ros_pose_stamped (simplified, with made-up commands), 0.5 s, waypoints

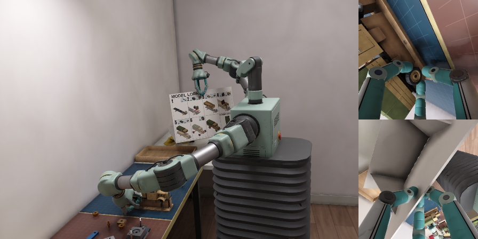R 446 -436 394, -17 19 -97, -63 73 26, 0, tips 0 -8 146, 5 5 146, -5 5 146. L 500 359 39, 9 -69 -72, -10 71 -69, 25, tips 0 16 143, 22 -7 145, -21 -6 145. Base. Camera -261 1431 704, 41 -88 -23, -91 -41 -8
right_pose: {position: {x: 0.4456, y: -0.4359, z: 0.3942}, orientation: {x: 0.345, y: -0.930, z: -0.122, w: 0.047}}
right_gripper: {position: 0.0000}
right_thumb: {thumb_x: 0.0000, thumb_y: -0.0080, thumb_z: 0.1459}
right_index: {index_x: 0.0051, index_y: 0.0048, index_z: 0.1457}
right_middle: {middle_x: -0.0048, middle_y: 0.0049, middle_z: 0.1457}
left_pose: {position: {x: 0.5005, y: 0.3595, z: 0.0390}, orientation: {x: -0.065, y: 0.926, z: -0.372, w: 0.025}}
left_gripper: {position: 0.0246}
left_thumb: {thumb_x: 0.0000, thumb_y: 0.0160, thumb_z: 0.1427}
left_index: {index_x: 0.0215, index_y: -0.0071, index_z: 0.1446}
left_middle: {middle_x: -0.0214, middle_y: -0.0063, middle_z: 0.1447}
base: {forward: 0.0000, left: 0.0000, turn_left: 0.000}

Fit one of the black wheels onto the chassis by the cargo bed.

right_pose: {position: {x: 0.4453, y: -0.4359, z: 0.3960}, orientation: {x: 0.349, y: -0.928, z: -0.121, w: 0.045}}
right_gripper: {position: 0.0270}
right_thumb: {thumb_x: 0.0000, thumb_y: 0.0151, thumb_z: 0.1303}
right_index: {index_x: -0.0217, index_y: -0.0126, index_z: 0.1212}
right_middle: {middle_x: 0.0213, middle_y: -0.0120, middle_z: 0.1226}
left_pose: {position: {x: 0.5021, y: 0.3483, z: 0.0399}, orientation: {x: -0.064, y: 0.925, z: -0.373, w: 0.025}}
left_gripper: {position: 0.0090}
left_thumb: {thumb_x: 0.0000, thumb_y: 0.0155, thumb_z: 0.1425}
left_index: {index_x: 0.0100, index_y: -0.0057, index_z: 0.1404}
left_middle: {middle_x: -0.0096, middle_y: -0.0054, middle_z: 0.1406}
base: {forward: 0.0001, left: 0.0000, turn_left: 0.000}
